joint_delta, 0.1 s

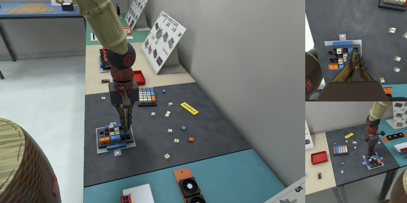R joints -17 10 43 104 -1 22 -66, 455 129 55, 1 0 -100, 99 -10 1, 3. Torso joints 244. Camera 349 -346 552, 31 72 -62, 93 -37 5

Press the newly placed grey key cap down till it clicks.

R500500500500499500501525
